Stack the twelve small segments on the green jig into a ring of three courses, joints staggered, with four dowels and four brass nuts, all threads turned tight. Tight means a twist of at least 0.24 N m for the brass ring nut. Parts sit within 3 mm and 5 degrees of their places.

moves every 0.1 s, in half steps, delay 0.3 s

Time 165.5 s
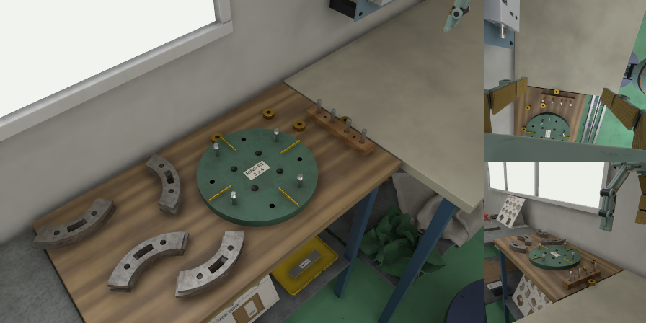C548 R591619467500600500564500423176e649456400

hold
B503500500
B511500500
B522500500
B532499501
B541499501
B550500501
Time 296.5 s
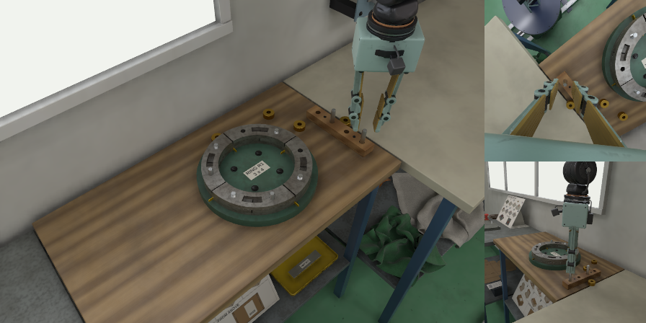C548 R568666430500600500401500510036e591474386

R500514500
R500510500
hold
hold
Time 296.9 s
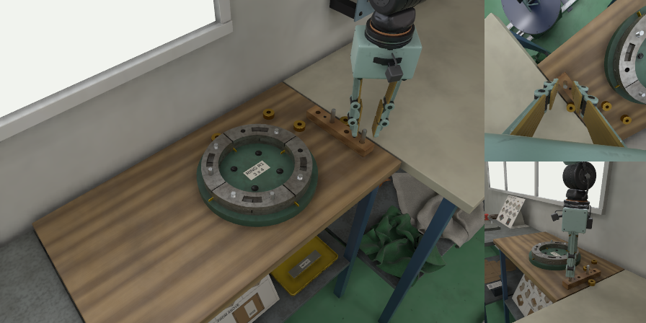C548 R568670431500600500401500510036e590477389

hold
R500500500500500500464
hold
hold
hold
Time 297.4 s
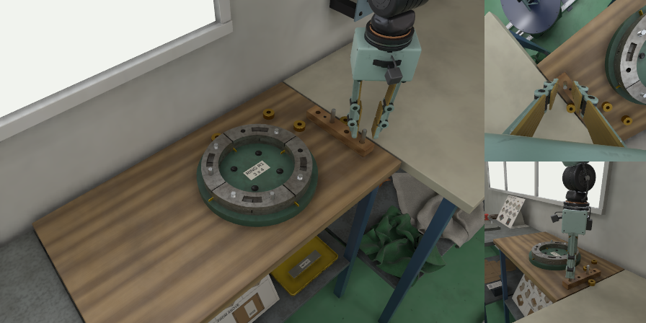C548 R568671430500600500401500510036e590478389

hold
hold
hold
hold
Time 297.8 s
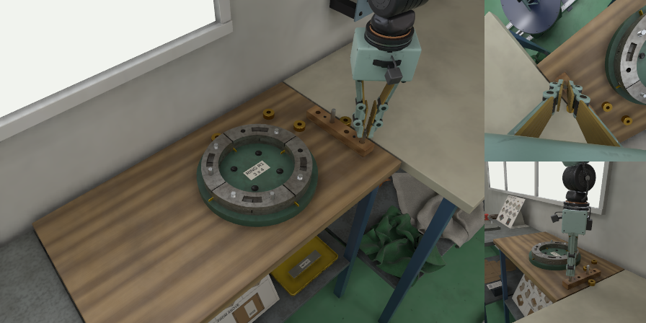C548 R568671430500600500401500510010e590478389

R500488500
R500472500
R496446499
R486430502
R461436502
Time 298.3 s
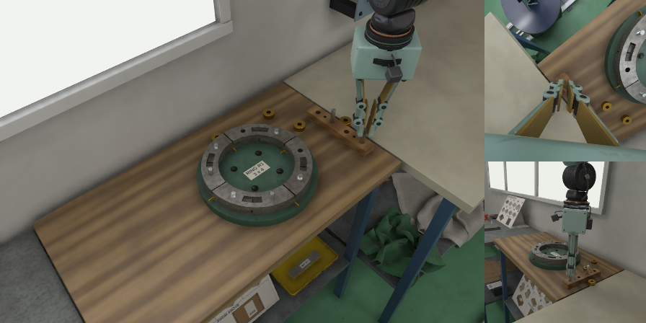C548 R568668430500600500401500510010e591476387

R433456506
R404480509
R386492510
R376502511
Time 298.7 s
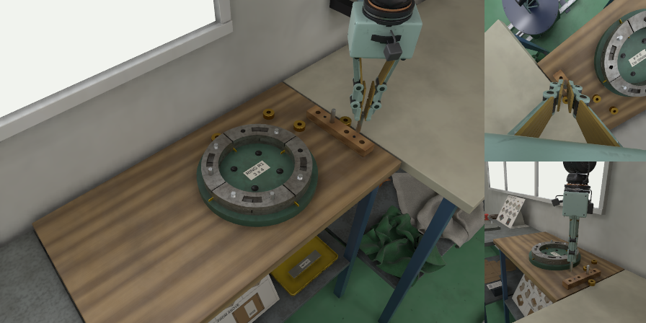C548 R560655431500600500401500510010e590469378

R375502509
R375502509
R375502509
R374502512
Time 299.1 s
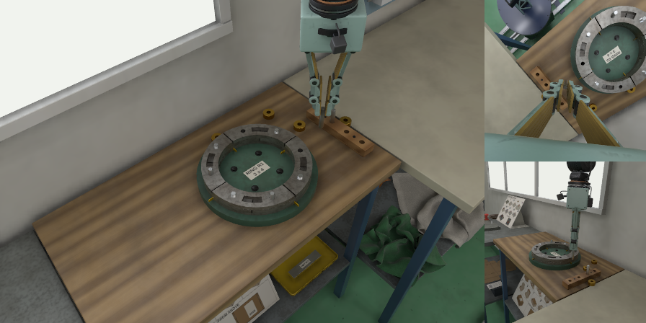C548 R535654434502600500401502510010e576475377

R380502510
R396504509
R414506508
R443512505
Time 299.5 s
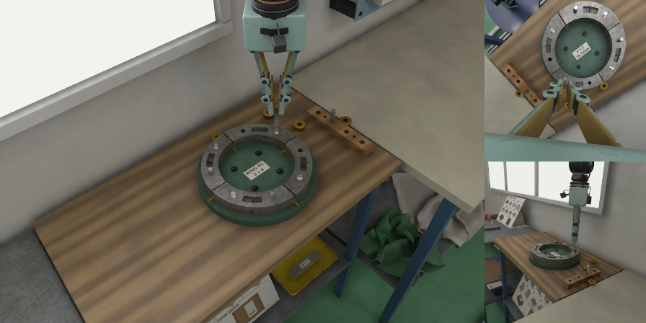C548 R508654436502600499401503510010e561483377

R466518504
R486518502
R496514499
hold
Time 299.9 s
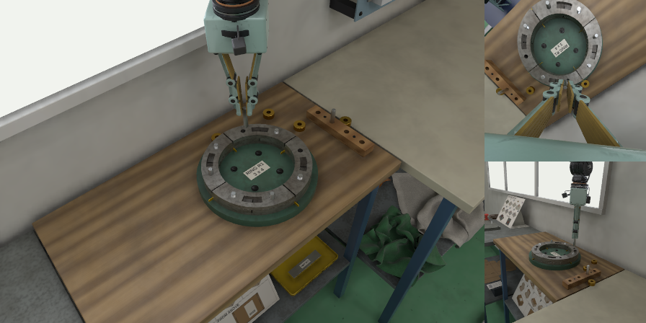C548 R495656437501600500401501510010e554489378

hold
hold
R503506501
R503514501
